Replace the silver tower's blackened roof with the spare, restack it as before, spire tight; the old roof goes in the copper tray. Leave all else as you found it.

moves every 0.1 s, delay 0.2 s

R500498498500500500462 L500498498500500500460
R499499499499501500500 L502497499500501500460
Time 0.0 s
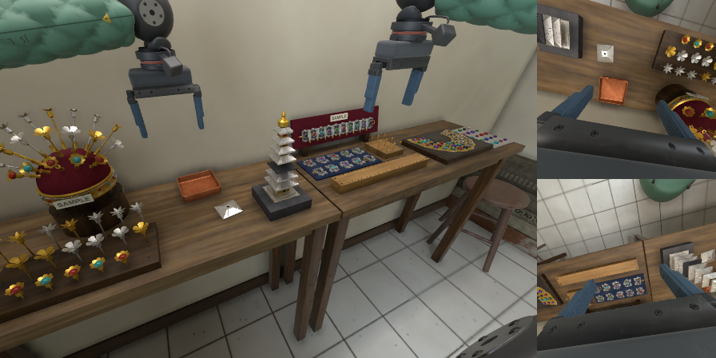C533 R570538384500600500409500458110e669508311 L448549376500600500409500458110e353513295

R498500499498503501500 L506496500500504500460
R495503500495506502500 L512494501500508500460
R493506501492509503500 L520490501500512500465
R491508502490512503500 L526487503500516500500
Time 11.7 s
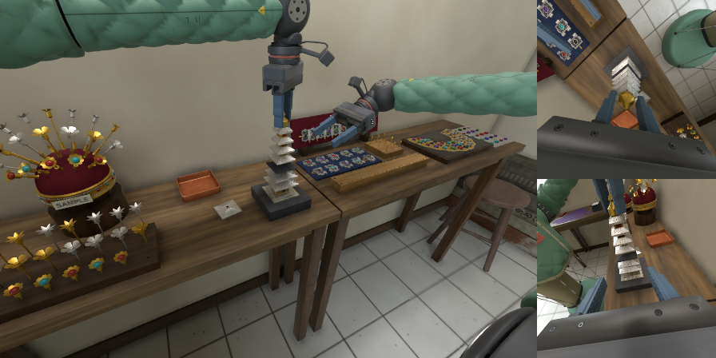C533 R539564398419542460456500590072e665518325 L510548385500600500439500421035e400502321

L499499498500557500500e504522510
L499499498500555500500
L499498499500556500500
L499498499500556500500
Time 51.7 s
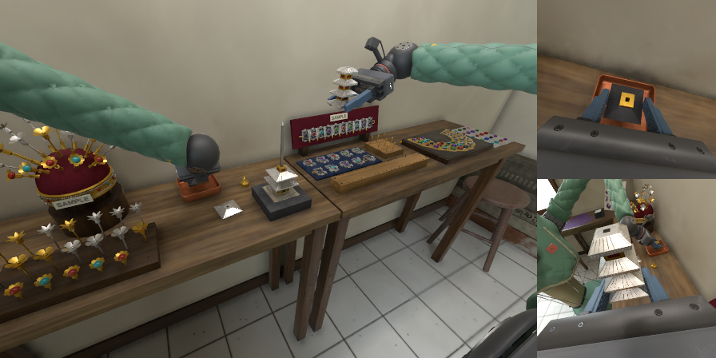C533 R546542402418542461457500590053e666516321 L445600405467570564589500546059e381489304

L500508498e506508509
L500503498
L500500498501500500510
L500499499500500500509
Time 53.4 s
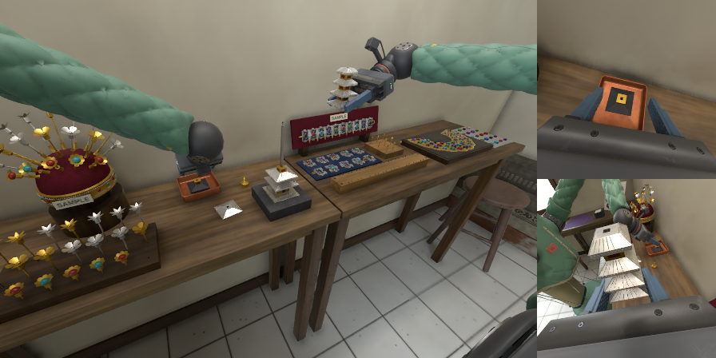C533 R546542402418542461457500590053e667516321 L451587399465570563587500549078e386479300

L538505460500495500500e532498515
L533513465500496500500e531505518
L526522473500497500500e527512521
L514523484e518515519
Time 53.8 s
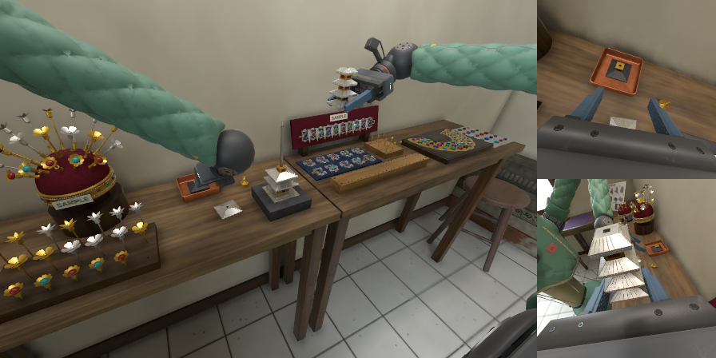C533 R546542402418542461457500590053e666516321 L467589382461569561584500555078e398476305

L505517493e510513515
L499508498
L499503499
hold
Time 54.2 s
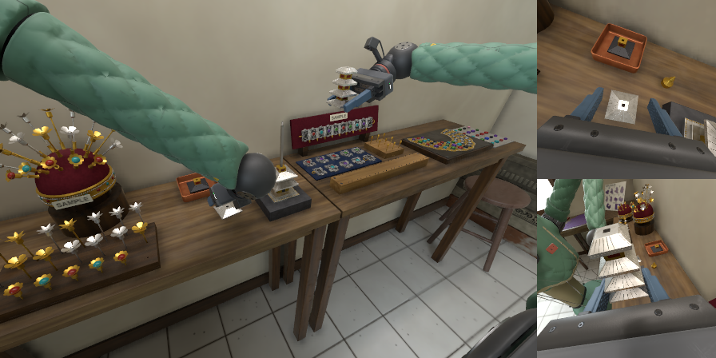C533 R545542402418542461457500590053e666516321 L472598377460569560583500556078e402480309

hold
L500498499
hold
L499499499500500500496
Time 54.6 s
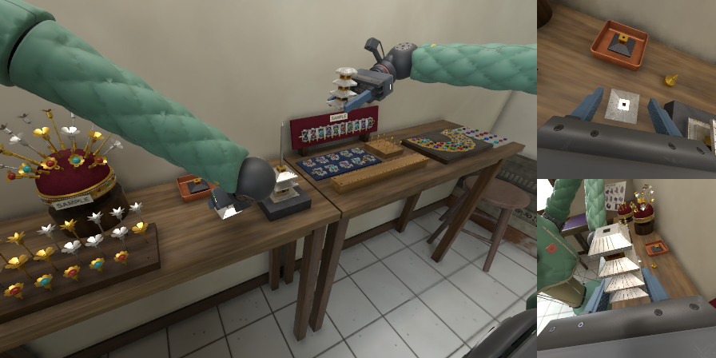C533 R545542402418542461457500590053e666516321 L472599377460569560583500556078e402480310

L499502499
L500506499
L500511499
L500513499
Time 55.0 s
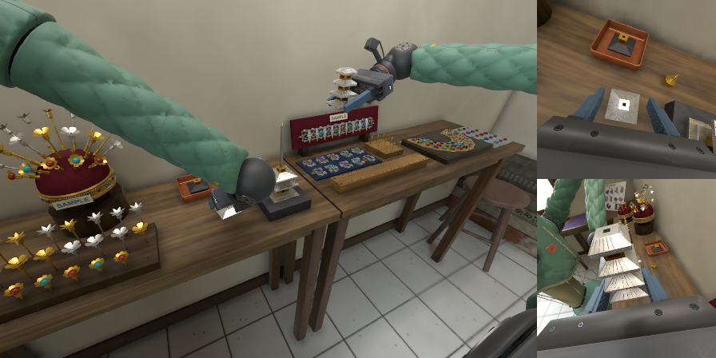C533 R545542402418542461457500590053e666516321 L472600377460569560583500556074e403481310

L500512499
L500508499
L499503499e504505504
Le504503503
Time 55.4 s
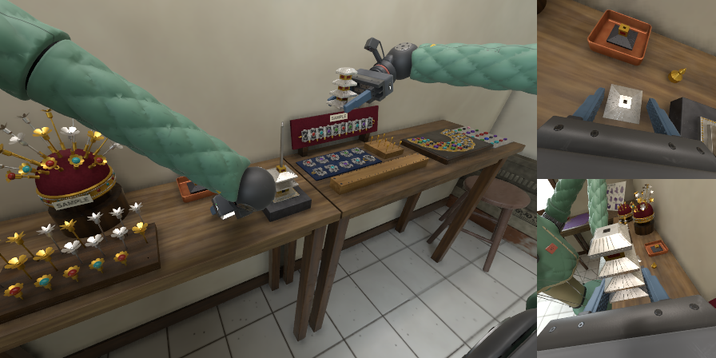C533 R545542402418542461457500590053e666516321 L472605377460569559583500556074e403484312

hold
L500498499500500500460
L500499499500501500460
L500499499500500500460
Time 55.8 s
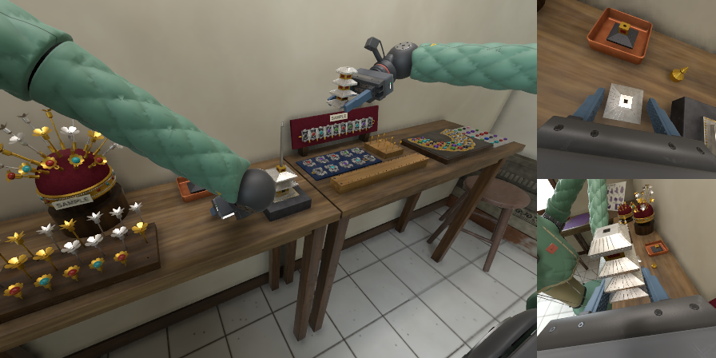C533 R545542402418542461457500590053e666516321 L472605377460569560583500556074e404484313

L499498499500500500460
L499497499500500500490
L499492498500500500490
L500485498500500500490
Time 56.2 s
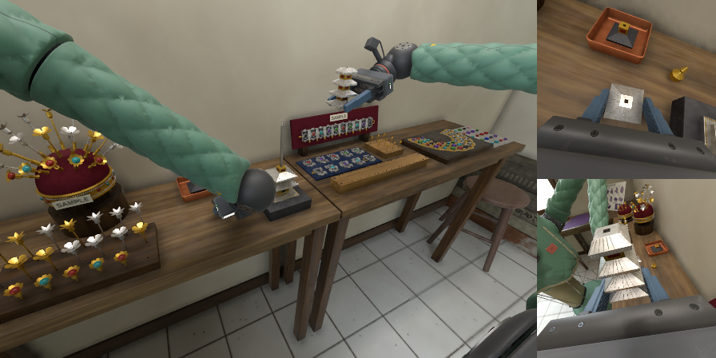C533 R545542402418542461457500590053e666516321 L472605377460570559583500556059e404484313

L500472499e498488491
L500460499e497481485
L501450499e496477481
L503446500e496477480
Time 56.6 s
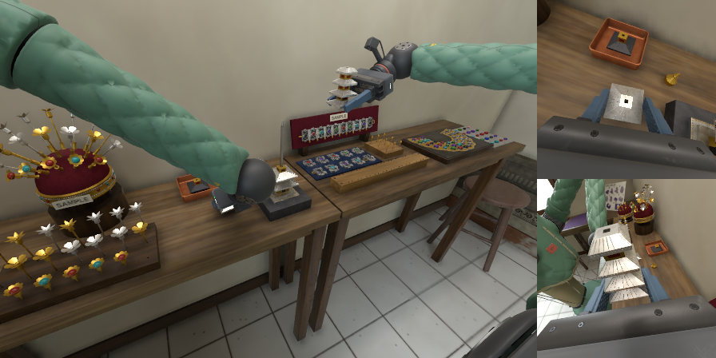C533 R545542402418542461457500590053e666516321 L473595377460570560583500556059e402478308

L507445501501502500500e497478480
L511446502501504500500e498480481
L513446502500505500500e499482483
L515445503500505500500e500483485
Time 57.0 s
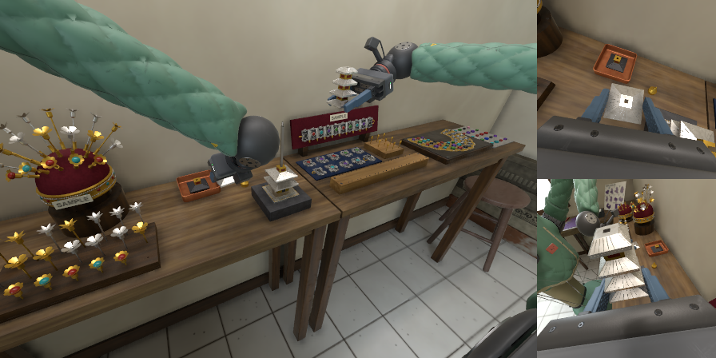C533 R545542402418542461457500590053e666516321 L474576378461569560584500554059e400470300

L515446503500505500500e501485486
L516447504500505500500e503487488
L522450505500505500500e510490493
L530456507501504500500e518493501
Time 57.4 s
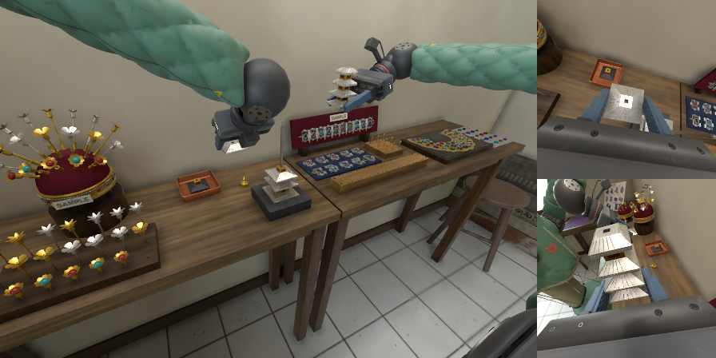C533 R545542402418542461457500590053e666516321 L481555379465570563588500548059e399461292

L540470509501503500500e531497512
L547484511e541501520
L548495511e544505523
L541500509e540508522
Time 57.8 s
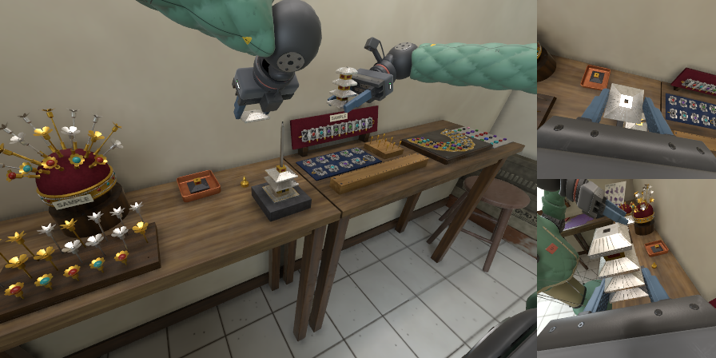C533 R546542402418542461457500590053e666516322 L497539384468569565590500543059e410457292

L527504505e528509518
L511507501e515509513
L501506499e507508509
L499503499e506506507
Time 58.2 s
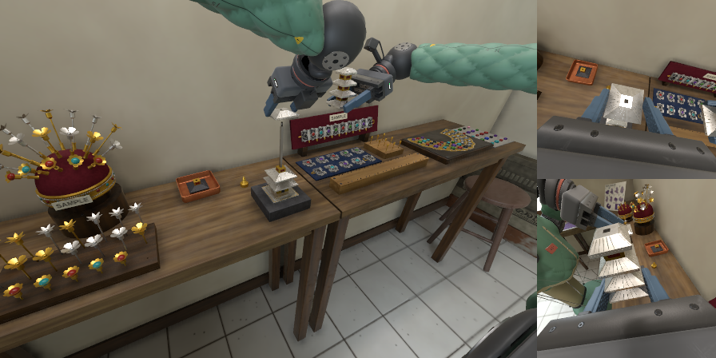C533 R545542402418542461457500590053e665515321 L509541387468569565590500543059e420458296

L500500499
hold
hold
hold
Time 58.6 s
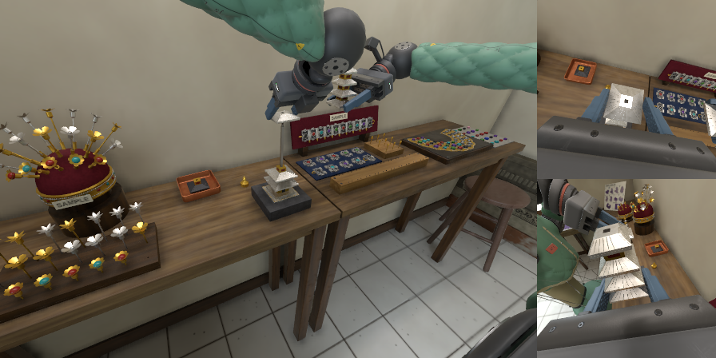C533 R545542402418542461457500590053e666515321 L509542387469569565590500543059e421458297

hold
hold
L499498498
L499498498
hold
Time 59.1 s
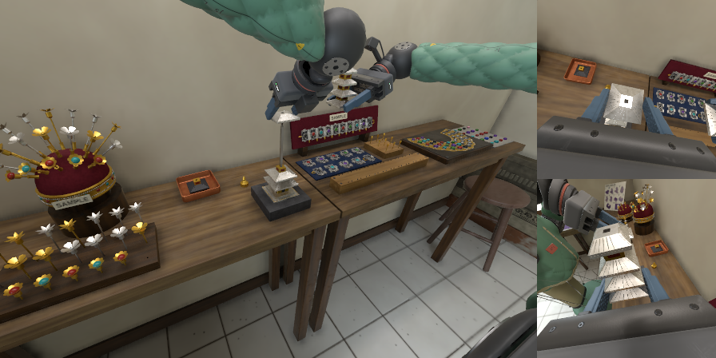C533 R545542402418542461457500590053e666515321 L509542387469569565590500543059e421458297

hold
L499500499
L499502498
L500504498
L500504498
L500504499
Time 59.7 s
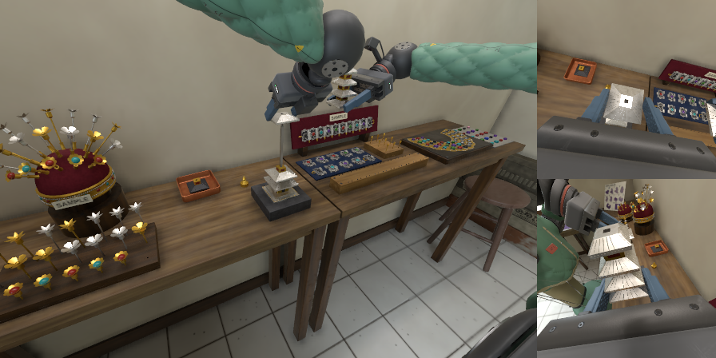C533 R545542402418542461457500590053e666515321 L509543387469569565590500543059e421459297

L499504499
L499504498
L499504498
L500504498
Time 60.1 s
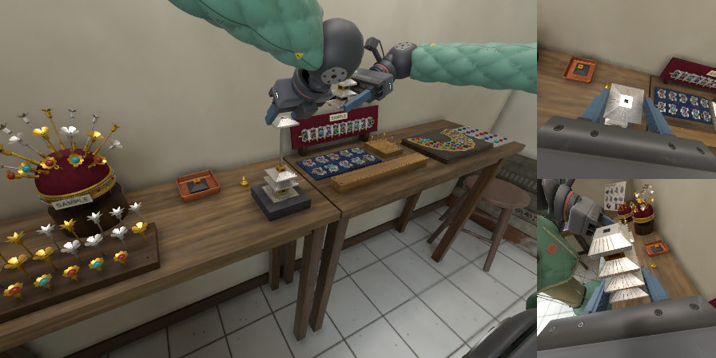C533 R545542402418542461457500590053e666515321 L509546387469569565590500543059e421460298

L500505499
L500503499
L499501499
L499499498500500499500
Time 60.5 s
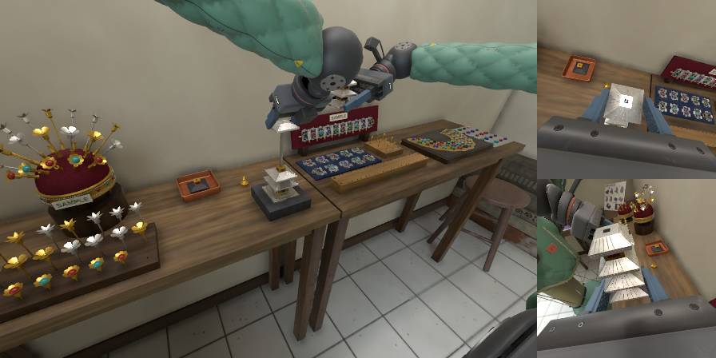C533 R545542402418542461457500590053e666515321 L509548387469569565590500543059e421460299

hold
hold
L499504499
L499511499
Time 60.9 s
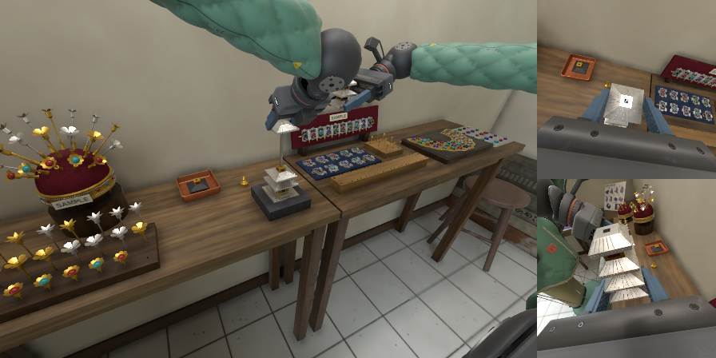C533 R545542402418542461457500590053e666515321 L509549386469570565590500543059e421461299

L500522499
L500530498e512514516
L500536498
L499537498
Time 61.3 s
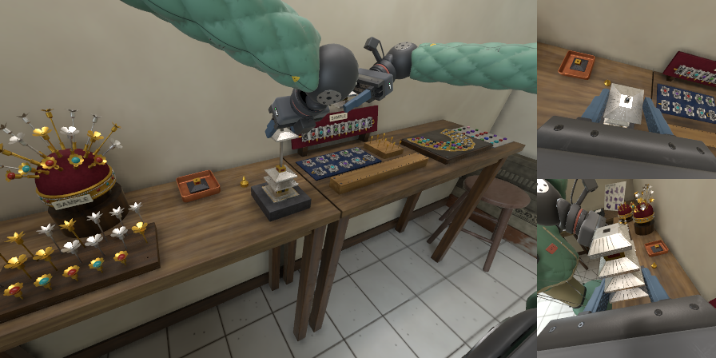C533 R545542402418542461457500590053e666515321 L509557387469570565590500543059e422464302

L499534499
L499528498
L499520498e510512512
L499512498
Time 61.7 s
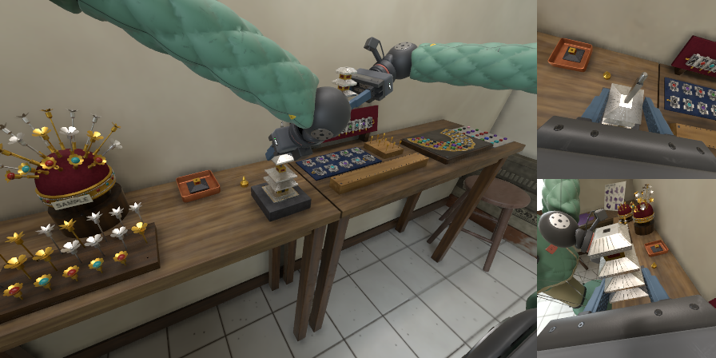C533 R545542402418542461457500590053e666515321 L509572387469569565590500543059e425469308

L499504499
L499500498500500500514
hold
hold
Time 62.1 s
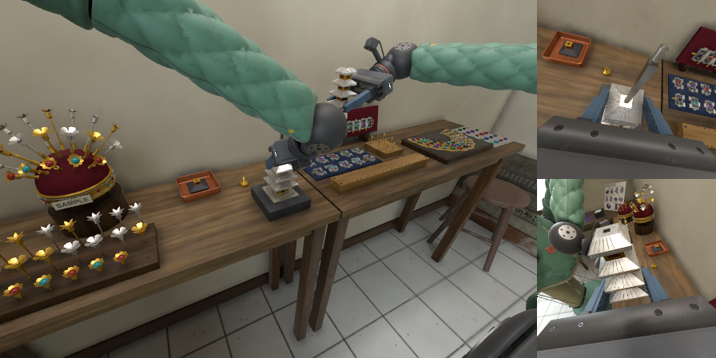C533 R545542402418542461457500590053e666515321 L509575387469570565590499543059e426471309

hold
L500498499
hold
hold
hold
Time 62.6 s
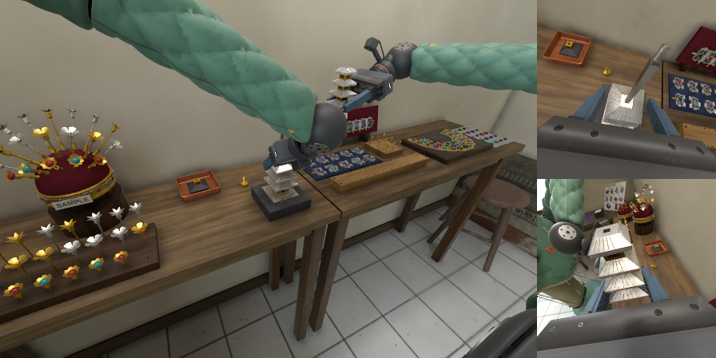C533 R545542402418542461457500590053e666515321 L509575386469570565590500543073e426470309

hold
hold
hold
L500498499
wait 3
L502496494
L504492487
L507485475
L504480467
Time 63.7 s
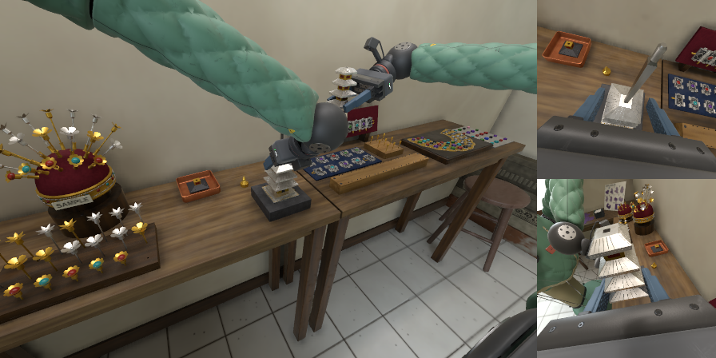C533 R545542402418542461457500590053e666515321 L510575385469570565590500543073e426470308

L485483465e487486485
L463489470e471488482
L449494476e460493482
L445497481500499500467e456497483
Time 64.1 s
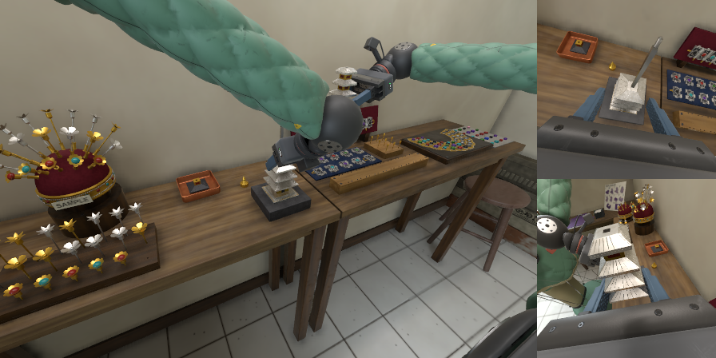C533 R545542402418542461457500590053e665516321 L509569375469569565590500543073e423464303

L446502493e459503488
L449506506e462509493
L452510520e467515500
L456513530499499500500e474519506
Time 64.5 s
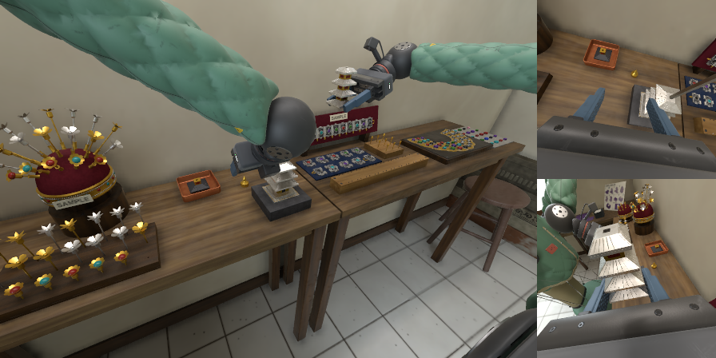C533 R545542402418542461457500590053e666516322 L486569369469569565590499544057e402462294

L459515536e478521509
L460515537500499500500e481523511
L462514536501499501500e483523511
L461514537e484524512
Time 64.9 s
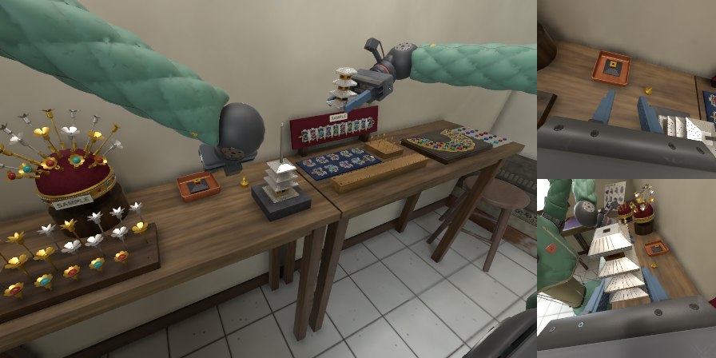C533 R546542402418542461457500590053e666516321 L468575381468570564590500544040e391469294

L461515537501499500500e485524512
L463516535e487525513
L469523530500499500500e490527515
L477528522e495527518
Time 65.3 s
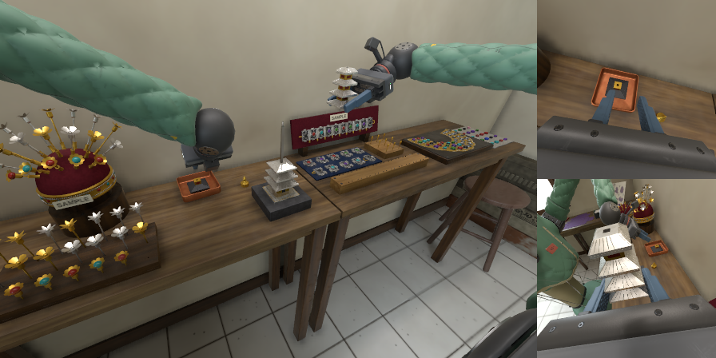C533 R546542402418542461457500590053e666516321 L453581397467570564589500546040e384477297

L488525511e499522516
L496515503e501515512
L500508498e502511509
L499502498e503507507
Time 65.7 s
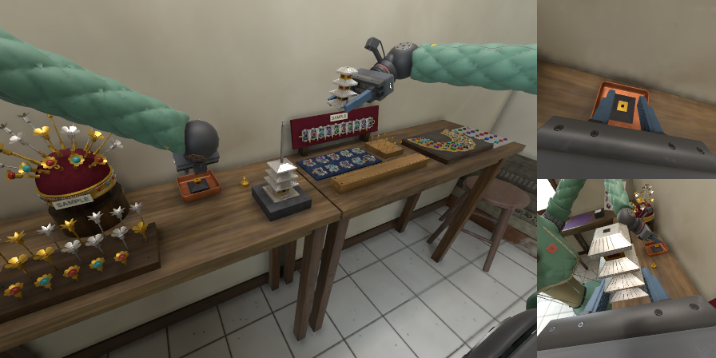C533 R546542402418542461457500590053e667516321 L445592405467570563589500546040e382484301

hold
hold
hold
L500502499500500500494
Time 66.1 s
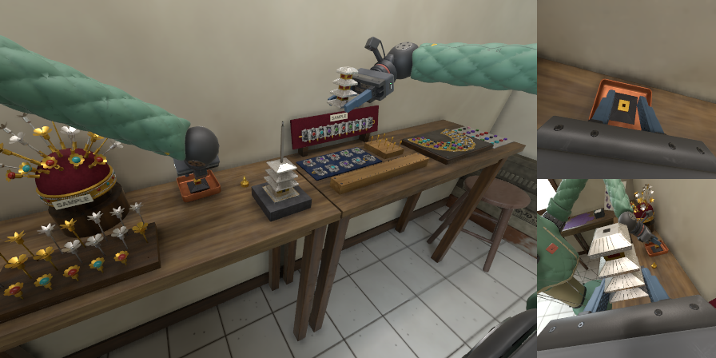C533 R546542402418542461457500590053e666516321 L445593405467570564589500546040e382485302

L500506498
L500511498500501500500
L500513498
L499512498
L499508498e504508508
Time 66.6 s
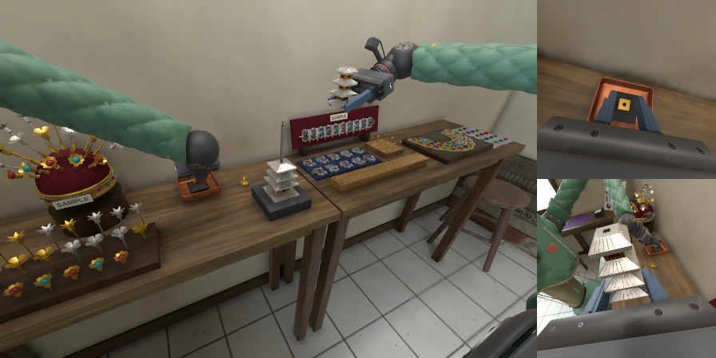C533 R546542402418542461457500590053e666516321 L445597405467570564589500546034e381488303

L500502499
hold
hold
L499499498501500500466
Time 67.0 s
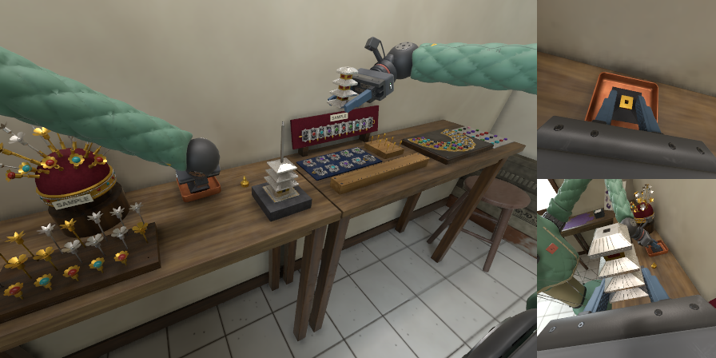C533 R546542402418542461457500590053e667516321 L445600404467570564589500546034e382489304

hold
hold
hold
L500497499
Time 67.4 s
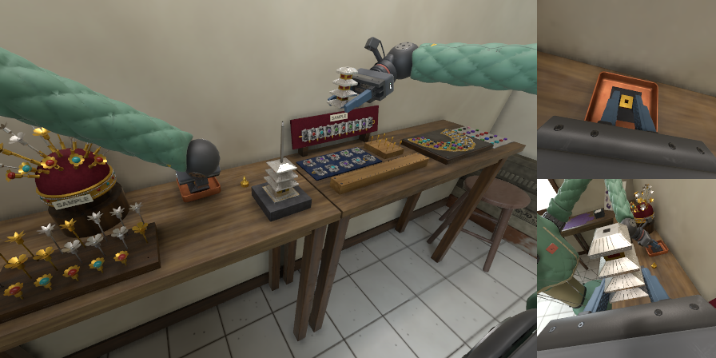C533 R546542402418542461457500590053e667516321 L445600404467569564589500546019e381489304

L500492499
L500484499
L499471499e502488493
L500458499e502481488
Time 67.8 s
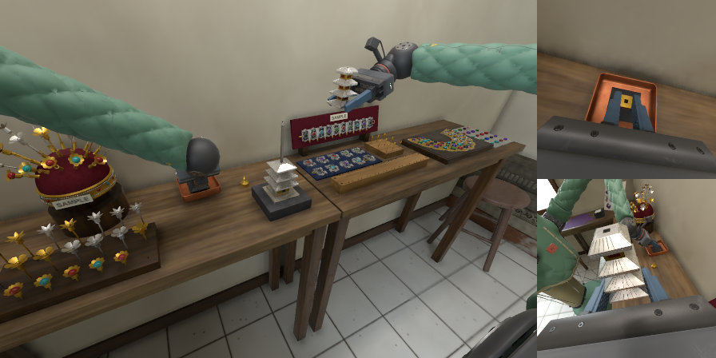C533 R546542402418542461457500590053e667516321 L445598404467569564589500546019e381487303

L505449497e504478486
L511447495e508477487
L522450493e515478492
L530454491e520480496
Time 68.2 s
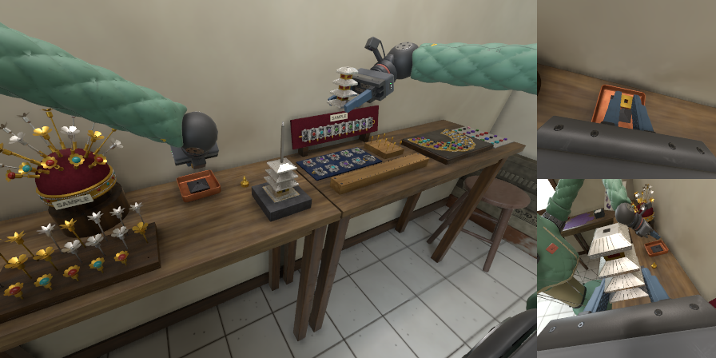C533 R546542402418542461457500590053e667516321 L447579404467569564589500546019e382477296

L537458489500501500500e523482499
L539460488e524483499
L538461488e526484500
L539460488e527485500
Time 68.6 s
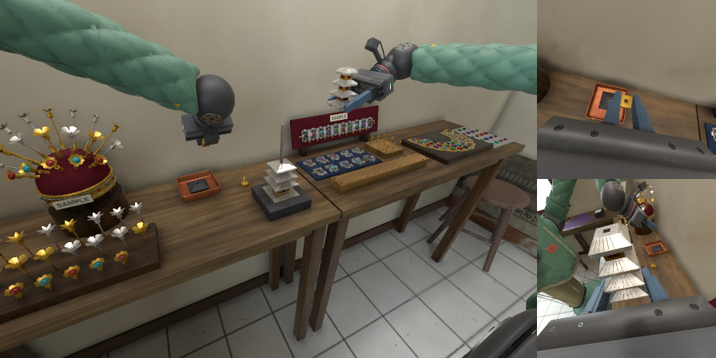C533 R546542402418542461457500590053e666516321 L459564401468569564589500545019e387470293

L539460488500501500500e526486500
L539462488e527488501
L542466487e530489502
L546472486e534491505
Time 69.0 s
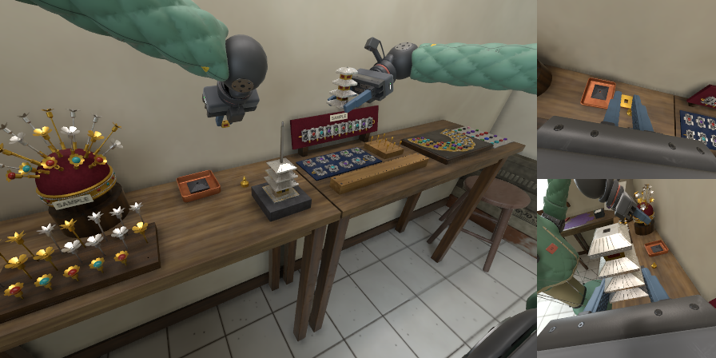C533 R545542402418542461457500590053e666516321 L477547396468569565590500544019e399460290

L549480485500501500500e537493509
L550488485e539496512
L548496485e540499513
L543500487e538502513
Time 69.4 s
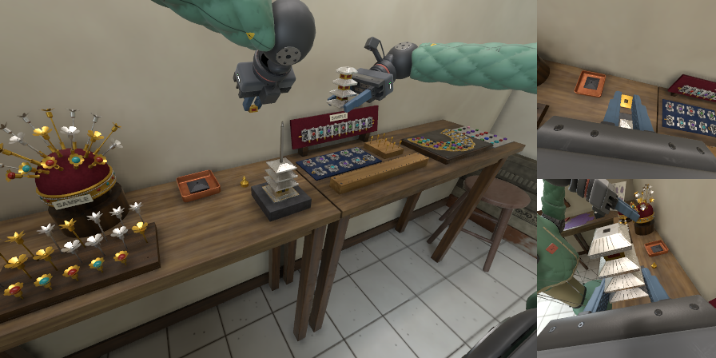C533 R545542402418542461457500590053e666516321 L496539390469569565590500543019e413455291

L528506491
L512508495
L502506498
L499502498
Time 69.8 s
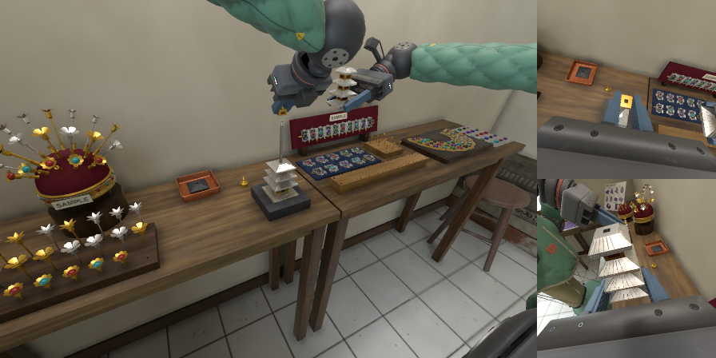C533 R545542402418542461457500590053e665515321 L509541387469569565590500543019e423455294

hold
hold
hold
hold
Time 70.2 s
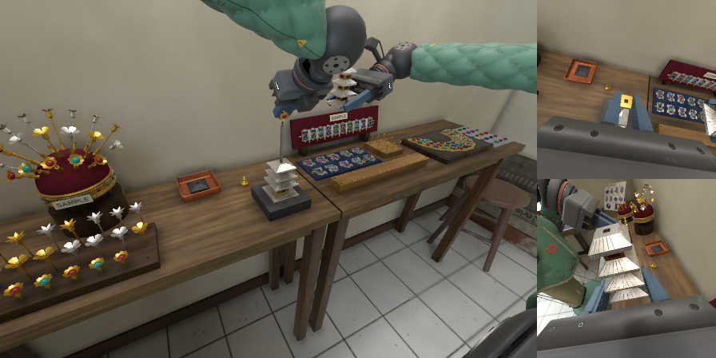C533 R545542402418542461457500590053e666515321 L509542387469569565590500543019e423455294

L499499499
L499501499
L499503498
L500504498
L500504498
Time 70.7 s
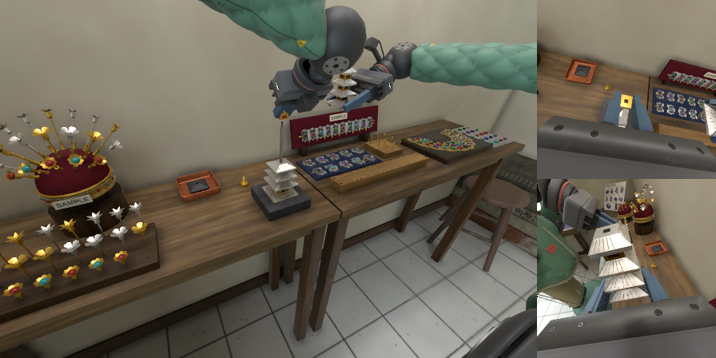C533 R545542402418542461457500590053e666515321 L509542387469569565590500543019e423455294

L500505498
L499505498
L499504498
L499504499
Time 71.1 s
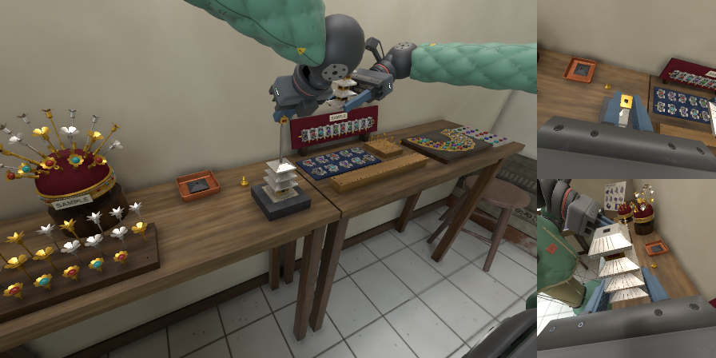C533 R545542402418542461457500590053e666515321 L509545387469570565590500543019e424456295

L500504499
L500504499
L499503499
hold
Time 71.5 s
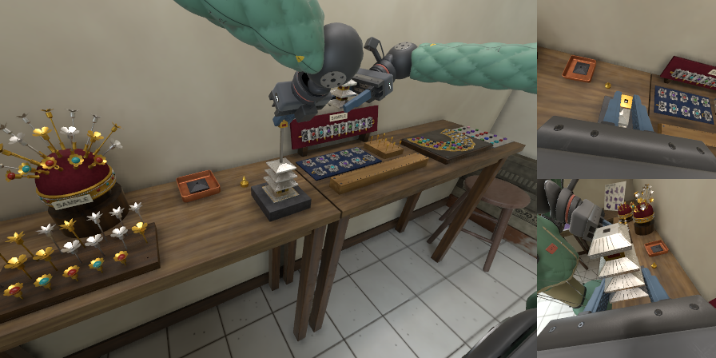C533 R545542402418542461457500590053e666515321 L509547387469569565590500543019e424457296

hold
hold
L499503499
L499509499
L500520499
